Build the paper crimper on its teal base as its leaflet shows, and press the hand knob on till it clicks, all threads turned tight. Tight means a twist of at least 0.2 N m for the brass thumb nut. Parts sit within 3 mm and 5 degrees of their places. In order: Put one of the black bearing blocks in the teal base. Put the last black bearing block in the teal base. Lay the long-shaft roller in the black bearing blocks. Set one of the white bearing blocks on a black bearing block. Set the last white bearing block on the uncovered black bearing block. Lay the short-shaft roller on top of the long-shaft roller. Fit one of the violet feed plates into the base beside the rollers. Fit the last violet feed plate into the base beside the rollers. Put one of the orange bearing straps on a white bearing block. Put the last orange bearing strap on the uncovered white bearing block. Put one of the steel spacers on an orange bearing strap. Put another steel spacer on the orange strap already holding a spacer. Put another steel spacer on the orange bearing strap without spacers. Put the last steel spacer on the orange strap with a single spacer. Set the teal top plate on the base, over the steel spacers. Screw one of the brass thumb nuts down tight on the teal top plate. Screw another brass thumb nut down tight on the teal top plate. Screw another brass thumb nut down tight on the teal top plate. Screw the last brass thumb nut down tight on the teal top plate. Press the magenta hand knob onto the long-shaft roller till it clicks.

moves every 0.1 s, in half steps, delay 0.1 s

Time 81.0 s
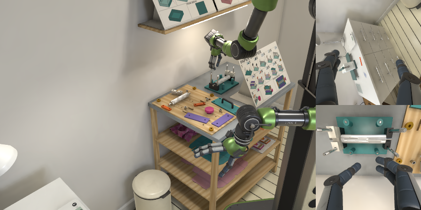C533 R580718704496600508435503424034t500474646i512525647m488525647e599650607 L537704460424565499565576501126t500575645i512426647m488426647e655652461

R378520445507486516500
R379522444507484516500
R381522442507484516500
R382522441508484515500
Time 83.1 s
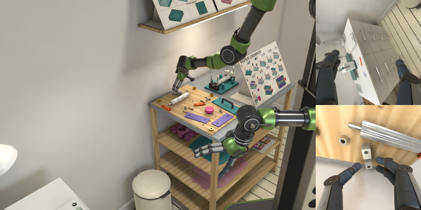C533 R518739674469594514458500409034t500474646i512525647m488525647e584650596 L537704460424565499565576501126t500575645i512426647m488426647e655652461

R503526500
R504514498
hold
hold
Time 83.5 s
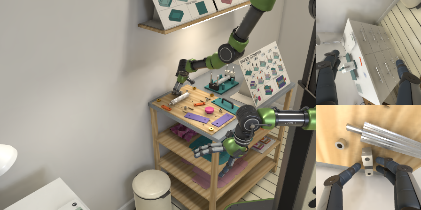C533 R518744675469594514459500409034t500474646i512525647m488525647e582649598 L537704460424565499565576501126t500575645i512426647m488426647e655652461

hold
Rt500505500i500495500m500495500
Rm500494500
Rt500506500i500495500m500494500
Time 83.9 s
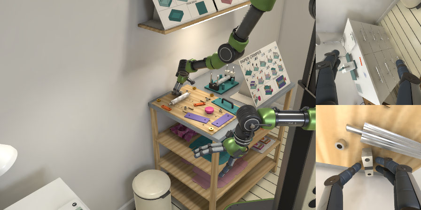C533 R518744674469594514459500409030t500476646i512523647m488523647e582649598 L537704460424565499565576501126t500575645i512426647m488426647e655652461

Rt500506500i500494500m500494500
Rt500506500i500495500m500494500
Rt500506500i500495500m500494500
Rt500501500i500494500m500498500
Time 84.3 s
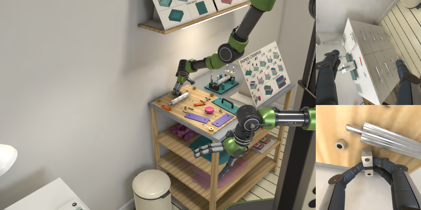C533 R518744674469594514459500409017t500483646i512517647m488517647e582649598 L537704460424565499565576501126t500575645i512426647m488426647e655652461

Rt500505498i500496499m500495498
Rt500514494i500490496m500489495
Rt500522489i500485493m500483492
R501494498t500524488i500483492m500482492
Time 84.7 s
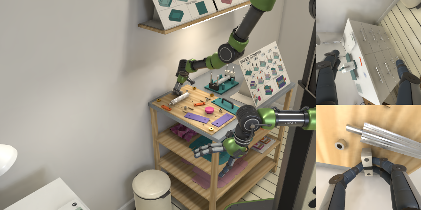C533 R518744674469594514459500409015t500483646i512515647m488515647e582649598 L537704460424565499565576501126t500575645i512426647m488426647e655652461

R504480498
R510460501t500521490
R532440506500504500500
R559428514500510497500i500483493
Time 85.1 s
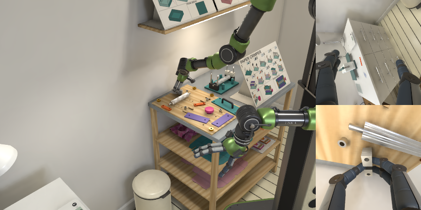C533 R519740675469594514459500409012t500486644i512515646m488514646e584650597 L537704460424565499565576501126t500575645i512426647m488426647e655652461

R587428519498514496500
R607432523498518496500
R621438522500520497500
R626442522501524498500
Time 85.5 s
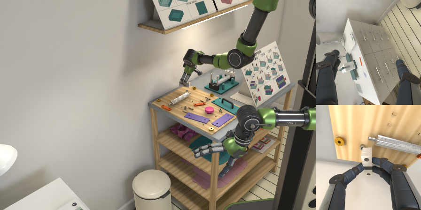C533 R533729678472595516452500412012t500486644i512515646m488514646e593654591 L537704460424564499564576501126t500575645i512426647m488426647e655652461

R629444519502526501500
R629444516502526501500
R629444513503526503500
R627442512503526503500
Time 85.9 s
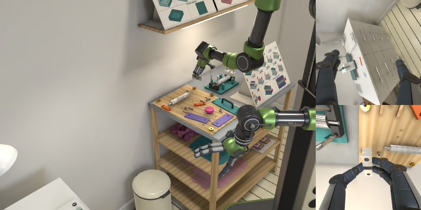C533 R554720682474594520439500420012t500486644i512515646m488514646e602656584 L537704460424564499564576501126t500575645i512426647m488426647e655652461

R621446512502524501500
R611454511500522500500
R586476511500516500500
R559498506500510500500
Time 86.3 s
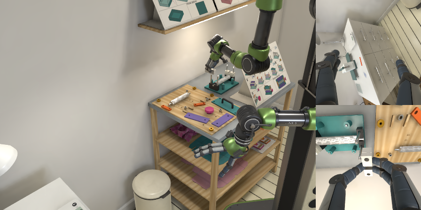C533 R574711684476594524429500429012t500486644i512515646m488514646e607657579 L538704460424564499564576501126t500575645i512426647m488426647e655652461

R531506503
Ri500482492
hold
R501500498
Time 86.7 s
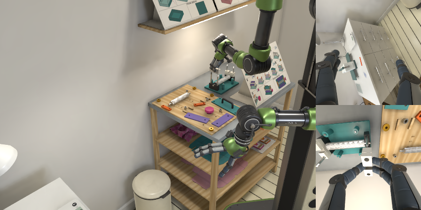C533 R579712685476594525427500431012t500486644i512515646m488514646e608657577 L537704460424564499564576501126t500575645i512426647m488426647e655652461

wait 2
R500500497503500497500
R498502496506500490500
R497506495509500487500
R497508495
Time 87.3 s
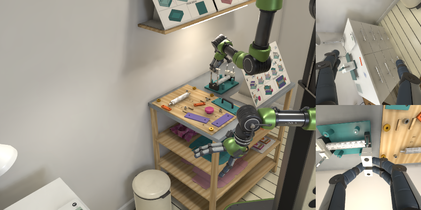C533 R579712685478594526427502432012t500486644i512515646m488514646e608657577 L538704460424564499564576501126t500575645i512426647m488426647e655652461

R498510496
R500510497
R501510498
R503510500
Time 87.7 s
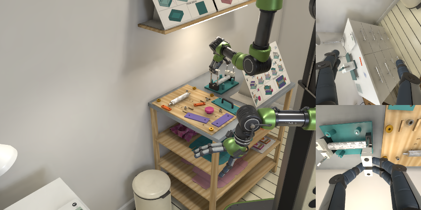C533 R579714684482594529427507432012t500486644i512515646m488514646e608657576 L537704460424565499564576501126t500575645i512426647m488426647e655652461

hold
R501504498
hold
hold
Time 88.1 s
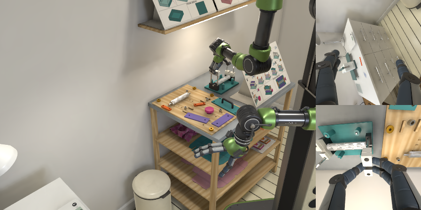C533 R579715684482594529427507432012t500486644i512515646m488514646e608657576 L537704460424564499564576501126t500575645i512426647m488426647e655652461

hold
R503518497502498501500
R503538497
R503558497
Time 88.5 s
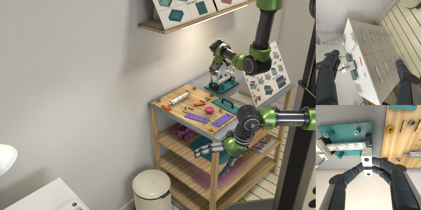C533 R579716684482594529427507432012t500486644i512515646m488514646e608657576 L537704460424564499564576501126t500575645i512426647m488426647e655652461

R501570496
R501568496
R501562496
R501548496
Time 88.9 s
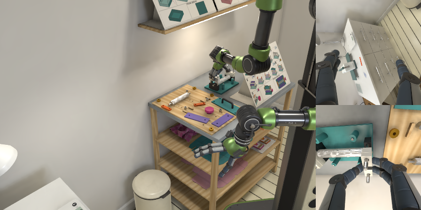C533 R579728684482594529428507431011t500486644i512515646m488514646e608657577 L537704460424565499565576501126t500575645i512426647m488426647e655652461

R503534497
hold
hold
Rt500520491i500481491
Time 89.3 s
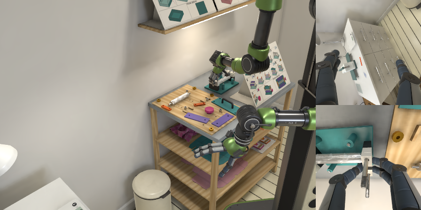C533 R579733684481594530428508431011t500486644i512515646m488514646e607657579 L537704460424564499564576501126t500575645i512426647m488426647e655652461

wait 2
R503504497t500510496i500490496m500491497
Rt500501500i500500501m500499500
Rt500499500i500501500m500501500
R503498497t500498500i500503500m500503500
R501480498t500497500i500504500m500504500
R500454497t500492500i500508500m500509500
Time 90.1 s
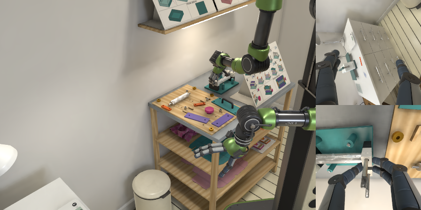C533 R579733684481594530428508431016t500483645i512517647m488516646e607657579 L538704459424564499564576501126t500575645i512426647m488426647e655652461

R497418497500502500500t500486500i500511500m500512500
R491398492498508499500t500489500
R472412484494520500500i500506500
R450444473490532502500m500503500
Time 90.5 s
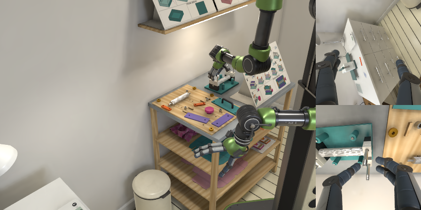C533 R578723684482594530427508432038t500471645i512526647m488526646e608657577 L537704460424564499564576501126t500575645i512426647m488426647e655652461

R432478465486542504500
R422498462486546504500t500500501
R419510462486548504500
R416516462486548504500
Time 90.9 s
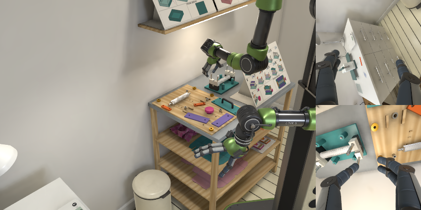C533 R570716680486595528416503446042t500469645i512529647m488529646e605657581 L538704459424564499564576501126t500575645i512426647m488426647e655652461

R418520464486548504500
R418524464486546504500
R420526468486546504500
R421526469486546504500
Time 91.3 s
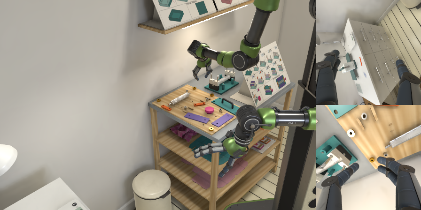C533 R555720673492597523403498474042t500469646i512529647m488529646e596655589 L537704460424565499565576501126t500575645i512426647m488426647e655652461

R423526470488548505500
R425526470488548505500
R431526470489548506500
R435524471489548506500
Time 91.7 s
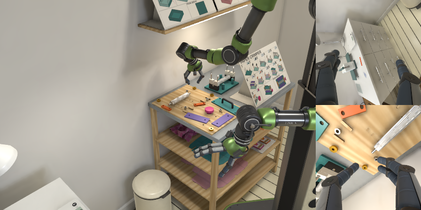C533 R541725668495598518400494502042t500469646i512529647m488529646e585650597 L537704460424565499565576501126t500575645i512426647m488426647e655652461

R441520470489548506500
R445518469491548508500
R451516465491548508500
R453516465492548509500
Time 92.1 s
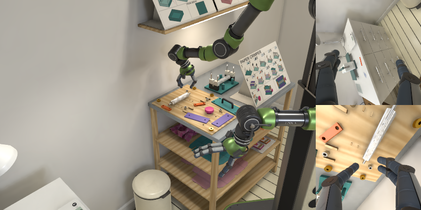C533 R531729663496599514405492530042t500469646i512529647m488529646e575644604 L537704460424565499565576501126t500575645i512426647m488426647e655652461

R455514464494548510500
R458516463494546510500
R463520463494544510500
R469524465494540510500
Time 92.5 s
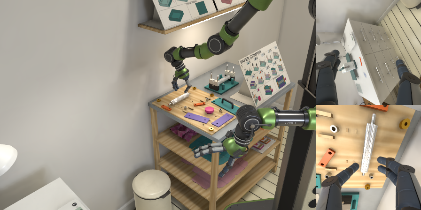C533 R522732657495599512417489555042t500469646i512529647m488529646e570640607 L537704460424565499565576501126t500575645i512426647m488426647e655652461

R477530472495532509500
R484530481496524507500
R492520488
R498510493
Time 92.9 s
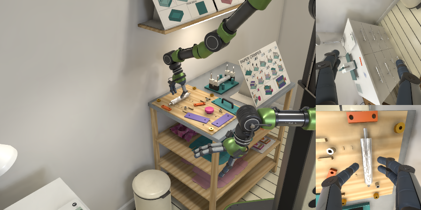C533 R518737652492599510431487571042t500469646i512529647m488529646e566637610 L537704460424565499565576501126t500575645i512426647m488426647e655652461

hold
hold
hold
hold
Re507514492 L501506498
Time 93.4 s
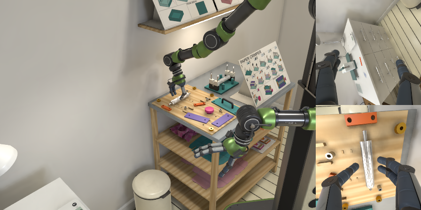C533 R517739652491599510433487573042t500469646i512529647m488529646e565636610 L537704460424565499565576501126t500575645i512426647m488426647e655652461

R501496498e515530486 L501514498e498516499
Re521548481 L501526498e500526500
Re523558480 L503532497e500534500
Re523560480 L503538497e497540500
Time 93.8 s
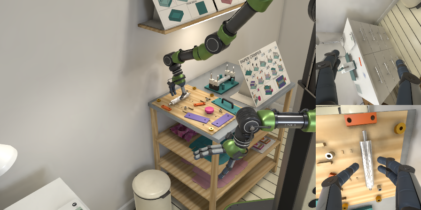C533 R517739652491599510433487573042t500469646i512529647m488529646e567640609 L537706460424565499565576501126t500575645i512426647m488426647e655654461

R501498498e519556484 L503536497e500538500
Re513546488 L503532500e500532500
R503500500 L503522500e500522500
hold
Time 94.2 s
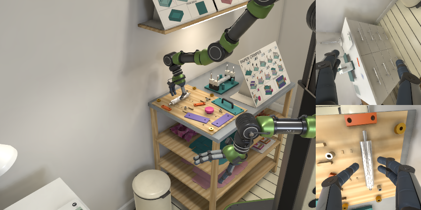C533 R517739652491599510433487573042t500469646i512529647m488529646e571649606 L537712460424564499564576501126t500575645i512426647m488426647e655660461

hold
R501498498
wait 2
R513502509502500501500
R527506521
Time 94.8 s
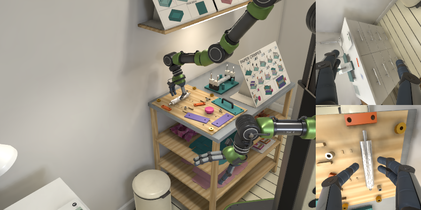C533 R517739652491599510433487573042t500469646i512529647m488529646e571651606 L537714460424565499564576501126t500575645i512426647m488426647e655661461

R535514530 L501498498
R535520530
R526526522
R515530510
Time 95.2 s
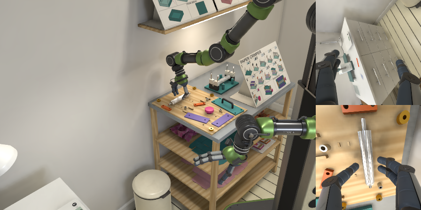C533 R521741656491599510433486573042t500469646i512529647m488529646e573651608 L537714460424565499565576501126t500575645i512426647m488426647e655661461

R506522502
hold
L503500497
hold
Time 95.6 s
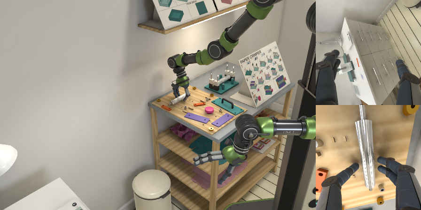C533 R523745658491599510433486573042t500469646i512529647m488529646e571649610 L537714460424565499565576501126t500575645i512426647m488426647e655661461

hold
hold
Rt500506500i500495500m500495500
hold
Rt500506500i500495500
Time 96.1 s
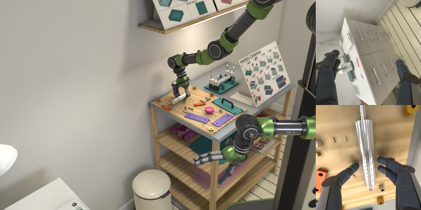C533 R523745658491599510433486573042t500469646i512529647m488529646e571649610 L537714460424564499564576501126t500575645i512426647m488426647e655661461

Rt500506500i500495500m500495500
Rt500506500i500495500m500495500
Rt500506500i500495500m500495500
Rt500501499i500495500m500495500
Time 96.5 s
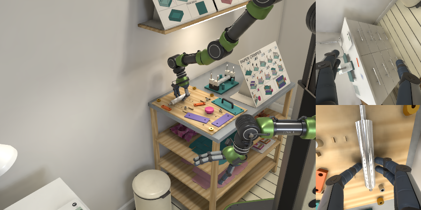C533 R523745657491599510433486573027t500478646i512522647m488522646e571649610 L537714460424565499565576501126t500575645i512426647m488426647e655661461

Rt500506498i500497499m500497499
Rt500515495i500490497m500491497
Rt500523490i500484494m500485494
R503488500502500501500t500524489i500482493m500483494
R503470503t500524489i500481493m500482493
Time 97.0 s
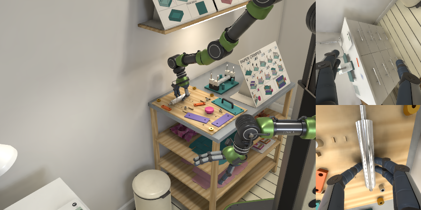C533 R523745657491599510433486573023t500480645i512520647m488520646e571649610 L537714460424565499565576501126t500575645i512426647m488426647e655661461

R508448518503500505500t500523490
R517432544509500511500
R532426570515500516500
R548426591520502520500
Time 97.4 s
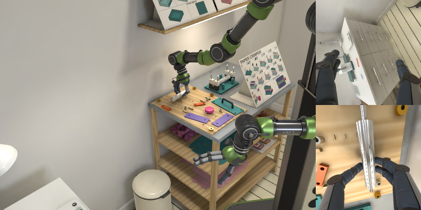C533 R524739660488599512433483572022t500481645i512520647m488520646e575652607 L537714460424565499565576501126t500575645i512426647m488426647e655661461

R563432599521502521500
R574440601524500521500
R585446597526500519500
R595450592527500518500
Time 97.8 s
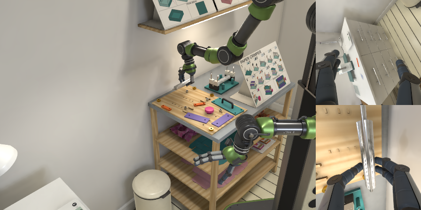C533 R532728677477594524437467570022t500481645i512520647m488520646e584656607 L537714460424564499564576501126t500575645i512426647m488426647e655661461

R603452586528500516500
R611456580528502513500
R616460574526502512500
R621464567525502511500
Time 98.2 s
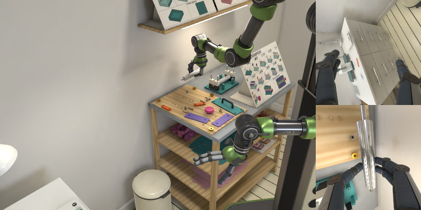C533 R546721691469588536440453564022t500481645i512520647m488520646e594659605 L537714460424565499565576501126t500575645i512426647m488426647e655661461

R625466560522500508500
R629470553516500506500
R632476540507500501500
R637482525497500495500
